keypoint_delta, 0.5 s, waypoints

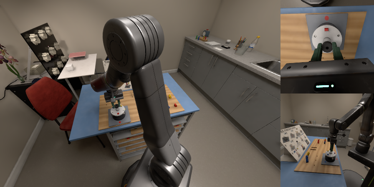R -165 545 461, 1 100 0, -95 1 -31, 27. Base. Head 31 43. Camera 675, 0 68 73, 100 0 0

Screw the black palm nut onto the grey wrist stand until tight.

R501501501491499497510499504 B500500500
